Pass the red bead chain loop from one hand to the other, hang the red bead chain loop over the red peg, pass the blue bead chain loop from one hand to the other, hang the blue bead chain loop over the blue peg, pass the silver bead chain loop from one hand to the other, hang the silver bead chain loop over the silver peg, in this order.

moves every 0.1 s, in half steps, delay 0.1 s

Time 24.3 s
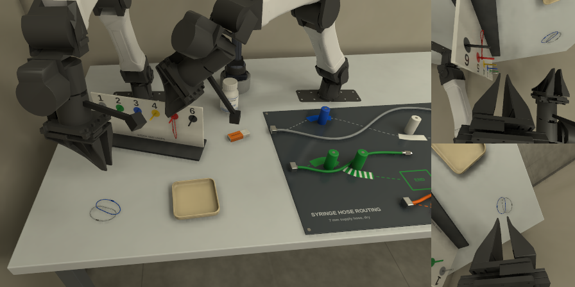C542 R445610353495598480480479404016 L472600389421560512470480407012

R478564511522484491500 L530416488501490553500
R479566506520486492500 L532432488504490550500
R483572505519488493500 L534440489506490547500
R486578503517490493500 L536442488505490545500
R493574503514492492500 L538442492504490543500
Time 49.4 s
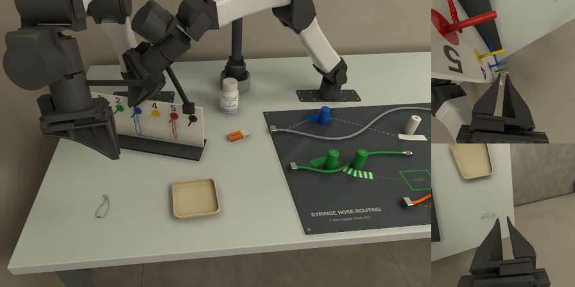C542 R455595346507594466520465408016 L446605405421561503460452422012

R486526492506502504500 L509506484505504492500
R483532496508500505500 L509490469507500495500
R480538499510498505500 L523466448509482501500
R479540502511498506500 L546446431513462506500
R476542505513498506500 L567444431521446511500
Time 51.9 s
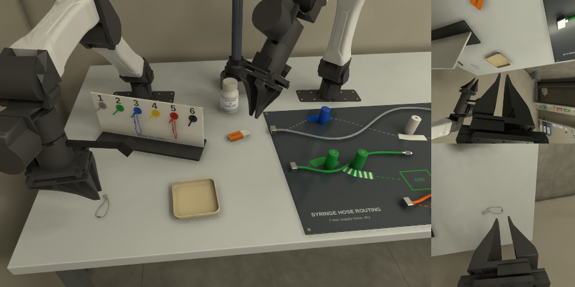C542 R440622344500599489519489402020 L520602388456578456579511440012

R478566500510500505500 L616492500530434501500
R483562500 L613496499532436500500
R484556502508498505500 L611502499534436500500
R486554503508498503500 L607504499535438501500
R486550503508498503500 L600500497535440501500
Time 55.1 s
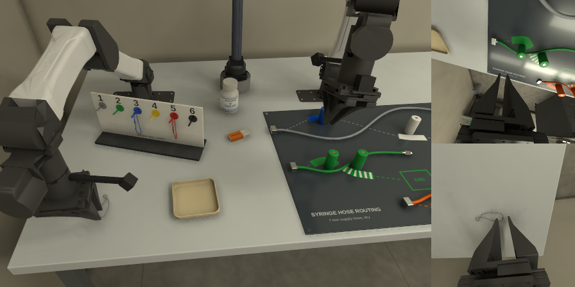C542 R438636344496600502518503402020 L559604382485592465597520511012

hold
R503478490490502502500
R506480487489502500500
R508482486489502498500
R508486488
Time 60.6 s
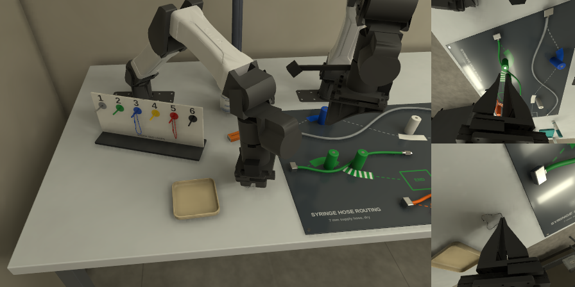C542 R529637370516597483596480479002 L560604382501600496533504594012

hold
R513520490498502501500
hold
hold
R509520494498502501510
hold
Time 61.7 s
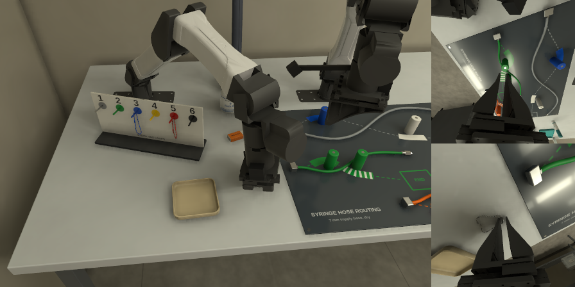C542 R532638369518597481595479479012 L560604382501600496533504594012

hold
hold
hold
hold
hold
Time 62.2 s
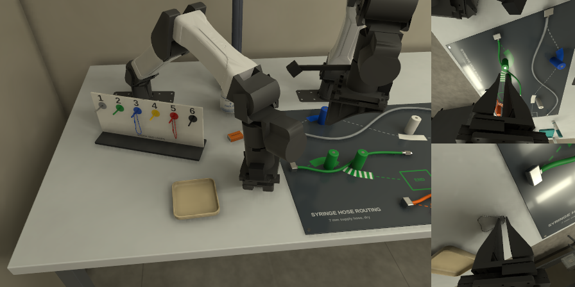C542 R532638369518597481595479479012 L560604382501600496533504594012

hold
R497508503502502506500 L500500496503496503508
R491492510503502507500 L501500497
R490468513503500507500
R488440513502498506500 L499500498501496502500
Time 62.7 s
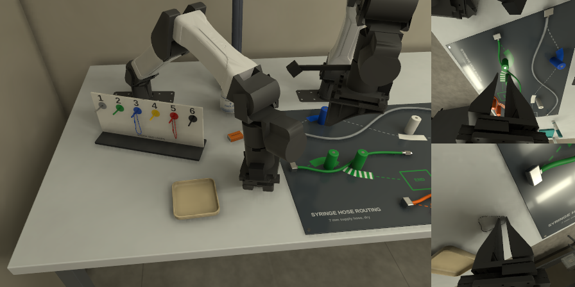C542 R531638369517597482595479479012 L560604382501600496533504594020

R494406500494494500500 L499500498
R496382484484488491500
R492378469473478485500
R483380455463470478500
R471384449458464474500
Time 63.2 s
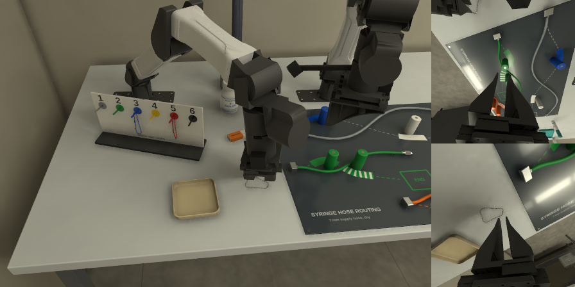C542 R531628368518596480596478482012 L560603382501600496533504594020

R455396440452462471500
R445412442453462473500
R442428445455462477500
R444432451455460477500 L499500498501494502500
R448432456455458479500 L496500495
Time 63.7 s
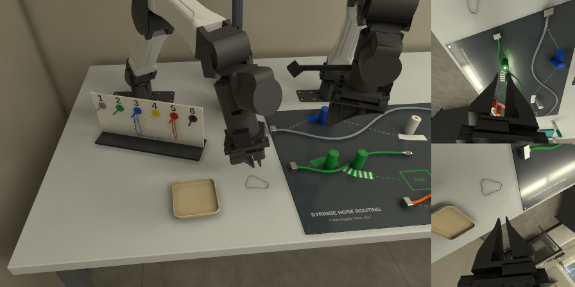C542 R521614361532588466594466502012 L560603382501600496533504594020

R447428458455458477500 L482504488499492503500
R447424458455458477500 L465508477497490503500
R446424461455458477500 L441520465498486505500
R447426463455458477500 L415532452498482505500
R446428465455460479500 L390544444500480504500
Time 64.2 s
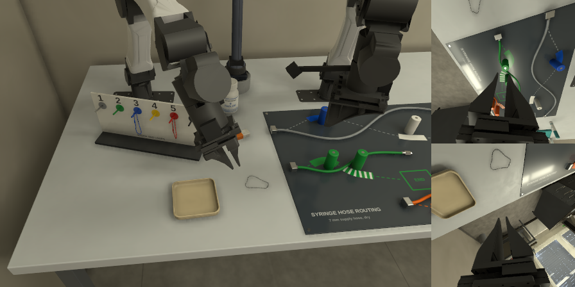C542 R509607353547577457588460524012 L558604382500600496531504595020

R447432469455460479500 L376552441501480504500
R450434470456462481500 L374558446505480502500
R450436472459464482500 L375562450507480502500
R455436473462470485500 L374570446504480505500
R459438473467476487500 L378578445502482506500
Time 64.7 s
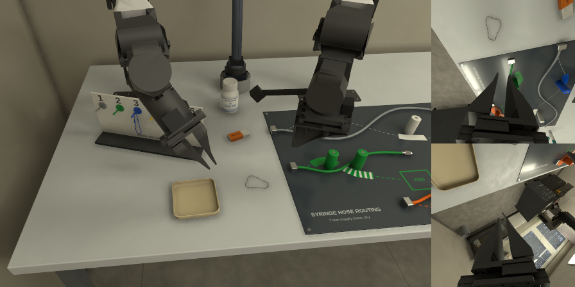C542 R497600347560564452579459545012 L539613373500600497525503597020

R470444477472482489500 L390588450
R480448482477488492500 L408594457
R490452485 L433586470501492504500
R497456488483494496500 L457570484503494503500
L472544489503496503500
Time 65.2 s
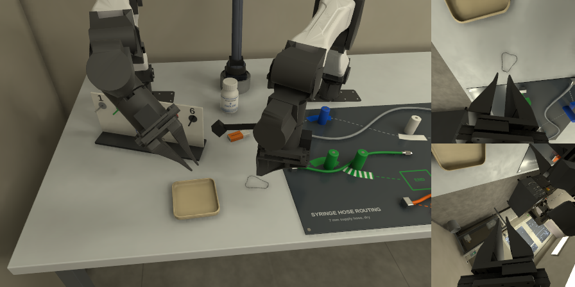C542 R490597343566557451574460554012 L521627366500600499520501598020

R501458491
hold
hold
L485514495500492504500
L483518496498488505500
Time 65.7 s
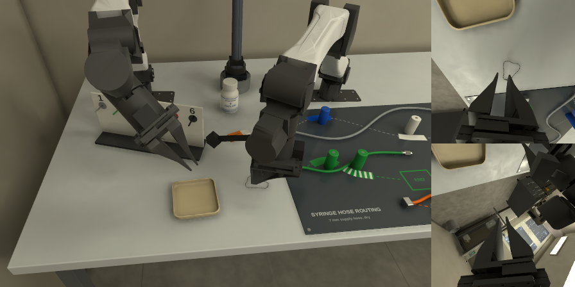C542 R490596343566556451574460554012 L520631365500600500520500598020

L483526496496484506500
L487536499498484505500
L491540504501488504500
L490538502501492502500
L490532502
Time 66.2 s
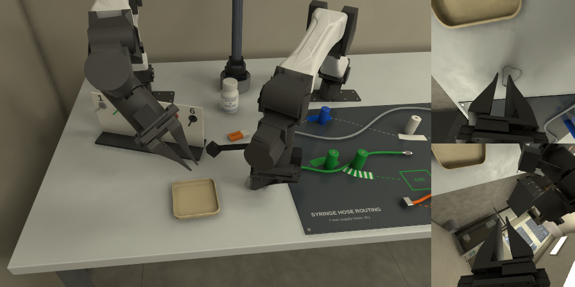C542 R490596343566556451574460554012 L520637366500600501514499599020

L491532506503496501500
L495532510
L495532510504498500500
L496532512
hold
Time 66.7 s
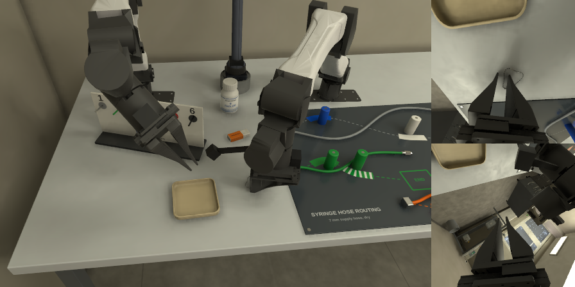C542 R490596343566556451574460554012 L519639365496600497510504599020

hold
L496532512506498500480
hold
hold
hold
hold
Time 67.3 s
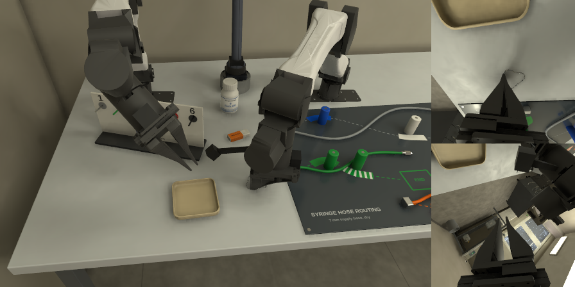C542 R490596343566556451574460554012 L519639365499600499512502599000

hold
hold
R502462493486496497510 L500496506499500498500
L503464501489502500500
R503462490 L510438509487504499500
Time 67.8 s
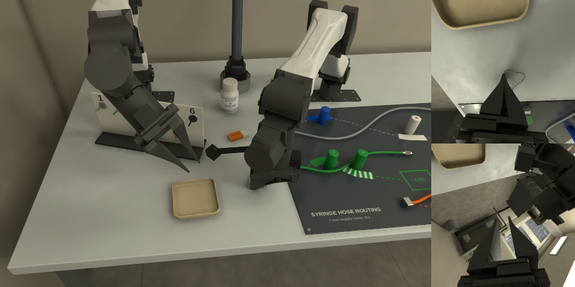C542 R490596343566556451574460554022 L519638364499600498512502599000

R505460490483496496500 L521412520482508498500
R513460495478490494500 L535384523480508497500
R522460502472484489500 L543362517476510499500
R533456508462478485500 L544352502472510500500
R542456520452470482500 L544352487470510501500
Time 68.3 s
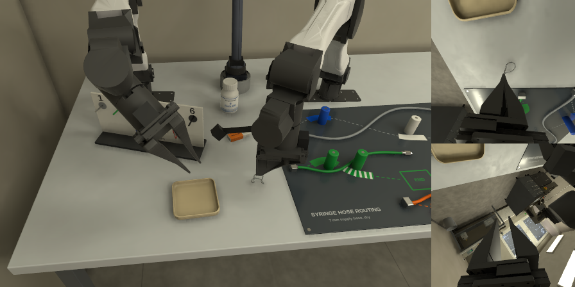C542 R491595342568553449572462557022 L523625366499599490514510598000

R551454527444464479500 L543362477470510499500
R559450531437458477500 L544368464468510500500
R565448535435456476500 L543370457466508500500
R567450540435454476500 L541374462468506502500
R566452543435454476500 L535388469473504502500
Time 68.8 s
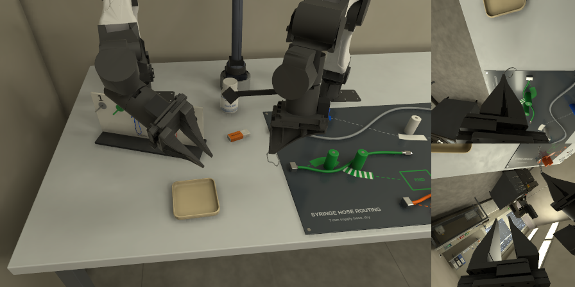C542 R498595347580536452558469575022 L528605362496597475518526595000

R565458545435456476500 L527408476477502502500
R562478544439456476500 L519434488484502502500
R562498544446458476500 L516456496
R564504542450458477500
R566506537455460479500
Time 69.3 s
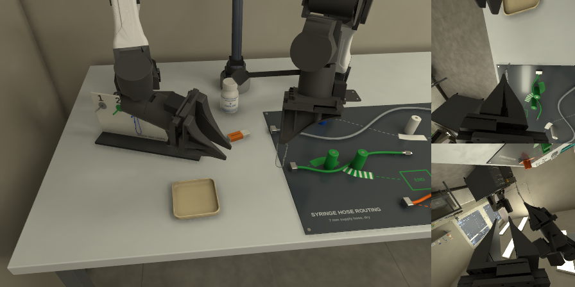C542 R507596354592515464538484591022 L530596358494594466517534592000

R567508523462464480500
R566506511470468484500
R557506503
R545510500488482492500
R531502497493488494500
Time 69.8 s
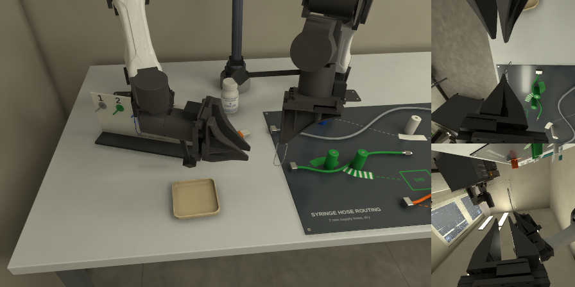C542 R517599357598502479521498598022 L530596358494594466518534592000

L511468500
hold
hold
hold
hold
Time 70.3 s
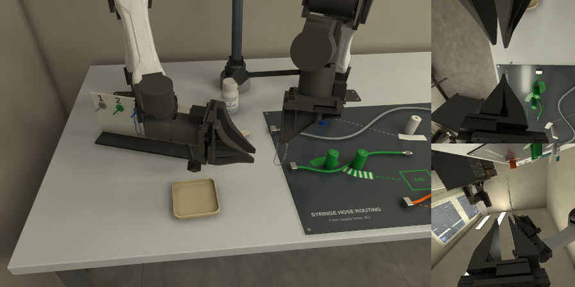C542 R519600357598500481519499598022 L530596358494594466518534592000

hold
hold
hold
hold
hold
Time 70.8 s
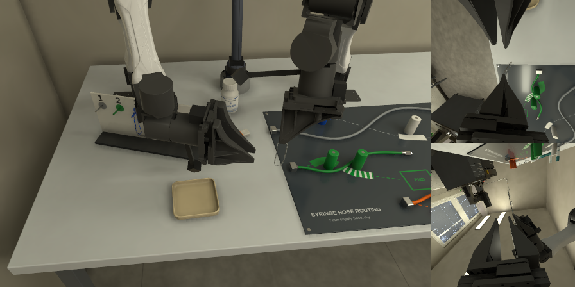C542 R519600357598500481519499598022 L530596358494594466518534592000

hold
hold
hold
hold
hold
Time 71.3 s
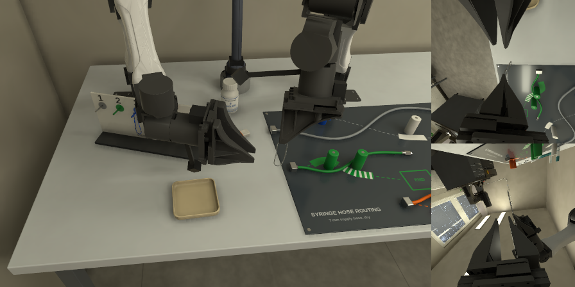C542 R519600357598500481519499598022 L530596358494594466518534592000

hold
hold
hold
R511500500498500494500
R514502503498504490500
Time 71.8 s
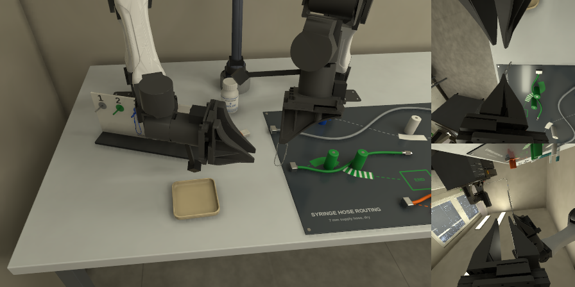C542 R519600357598500481519499598022 L530596358494594466518534592000

R526500507495506483500
R538504515496506478500
R549518522502506478500
R556526521503504481500
R556524510504504488500
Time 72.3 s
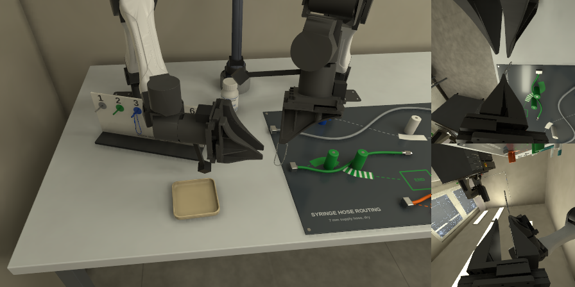C542 R524599359598492480520501598022 L530596358494594466518534592000

R552520497502502495500
R541514488
R530506484
R519500484499502498500
hold
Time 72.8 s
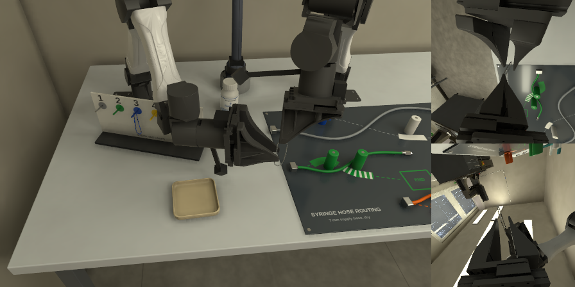C542 R532601361598489481519500598022 L530595358494594466518534592000

R508508488
hold
R509510490503502501478
R507508491
hold
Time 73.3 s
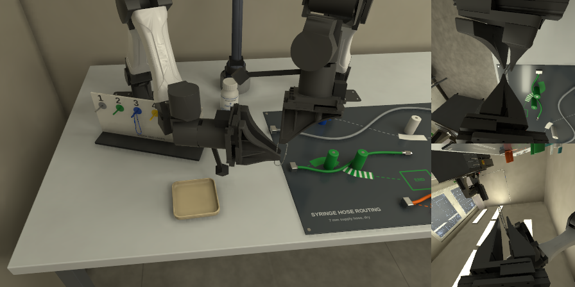C542 R532601360597488481519500598004 L530595358494594466518535592000

hold
hold
hold
hold
L511470500494500500516
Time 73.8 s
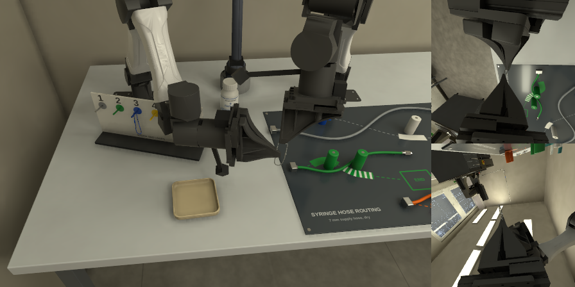C542 R532601360597488481519500598000 L530595358494594466518534592000

hold
hold
hold
hold
hold
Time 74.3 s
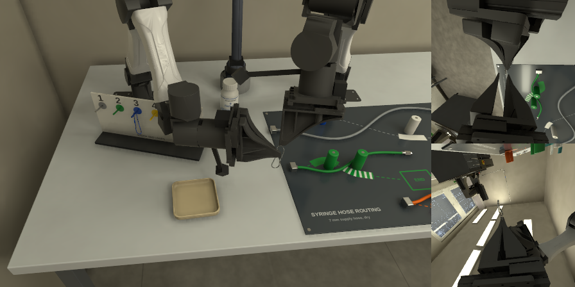C542 R532601360597488481519500598000 L530595358494594466518534592016

hold
hold
hold
hold
hold
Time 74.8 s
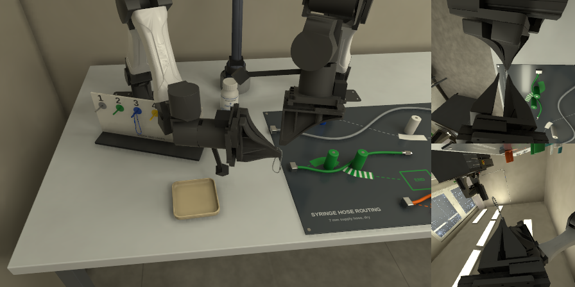C542 R532601360597488481519500598000 L530595358494594466518534592016

hold
hold
hold
hold
hold
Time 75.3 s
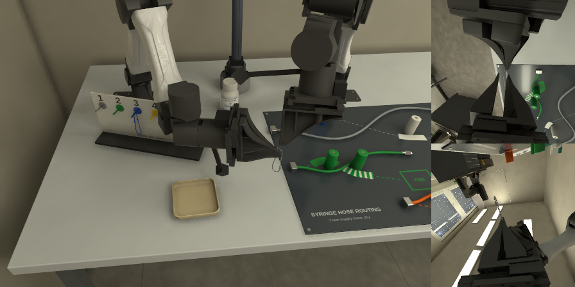C542 R532601360597488481519500598000 L530595358494594466518534592016

hold
hold
hold
hold
hold
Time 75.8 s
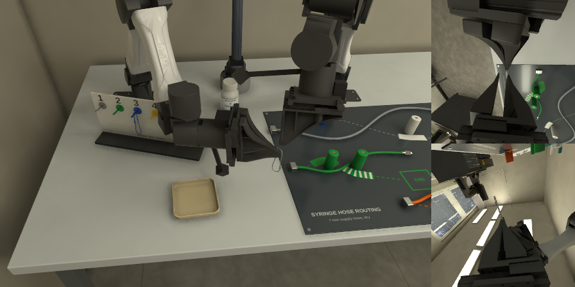C542 R532601360597488481519500598000 L530595358494594466518534592016

hold
hold
hold
hold
hold
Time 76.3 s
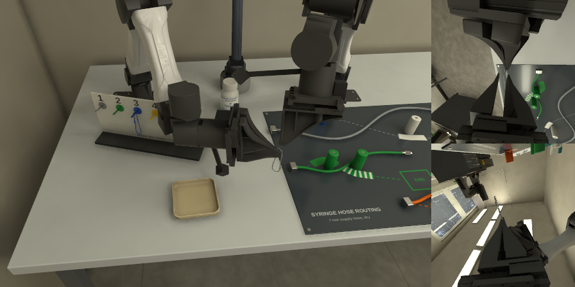C542 R532601360597488481519500598000 L530595358494594466518534592016

hold
hold
hold
hold
hold
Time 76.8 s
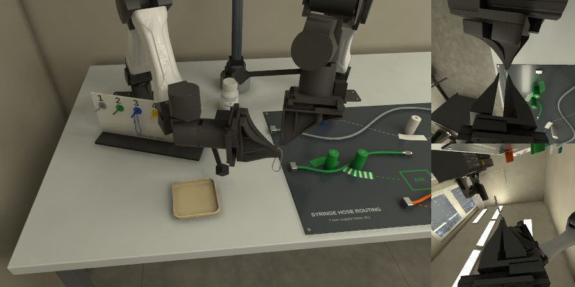C542 R532601360597488481519500598000 L530595358494594466518534592016

hold
hold
R488518509504498511500
R468530528509494522500
R436546546515490537500
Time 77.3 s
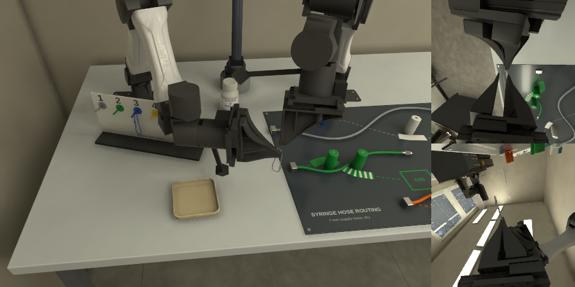C542 R532601360598489481519500598000 L530595358494594466518534592016

R407552569519486548500
R379542580519486553500
R363534584517486555500
R358522588514488557500
R358514588514488557500
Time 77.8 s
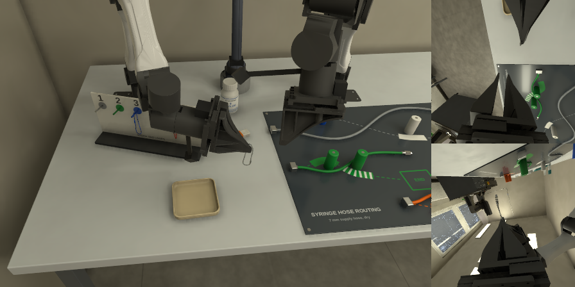C542 R516605366598513482518498598000 L530595358494594466518534592016

R354514587513490560500
R353508581509490561500
R352500577504490561500
R350500578503490563500
R349502574503490563500
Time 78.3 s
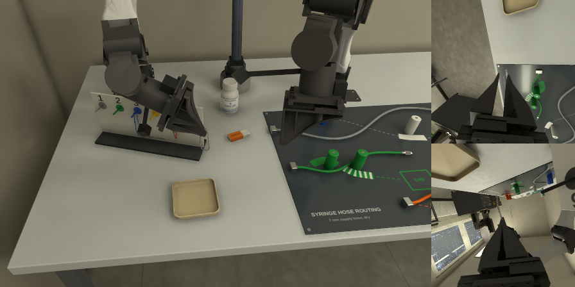C542 R492605375589543484517501599000 L530595358494594466518534592016

R351504569506490564500
R349502563504490565500
R347500560503492563500
R344498557501492564500
R343494555501492564500
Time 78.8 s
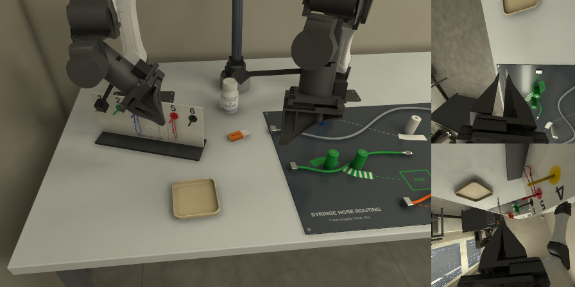C542 R468606382571569486516503599000 L530595358494594466518534592016

R344492552501490564500
R345490550502490566500
R345490548502490566500
R347490549504492565500
R354494550505494562500
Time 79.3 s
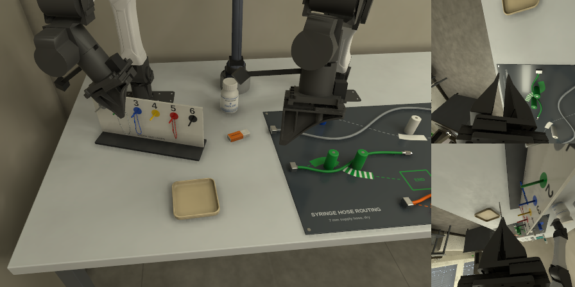C542 R443607389546588489514505599000 L530595358494594466518535592016

R364498553508496559500
R386498544505498552500
R411500537503500546500
R445504530
R472502522502500521500
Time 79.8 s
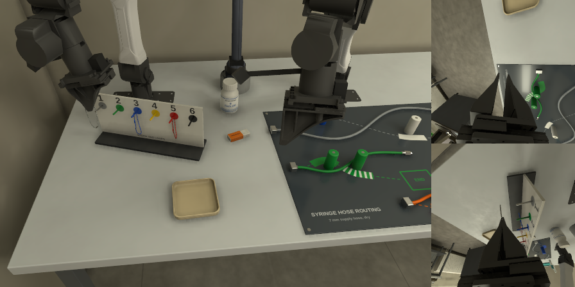C542 R423607396520598491514507599000 L530595358494594466518535592016

R485500510
hold
hold
hold
hold
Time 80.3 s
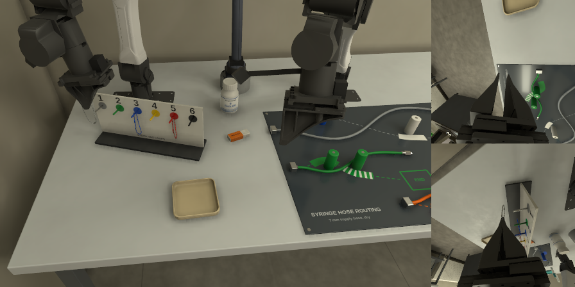C542 R421607397515599492513506599000 L530595358494594466518535592016

hold
hold
hold
hold
hold
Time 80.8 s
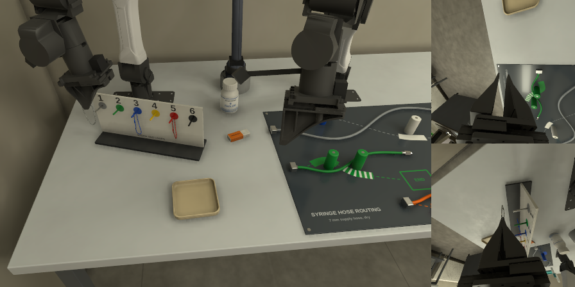C542 R421607397514599492513506599000 L530595358494594466518535592016

hold
hold
hold
hold
hold
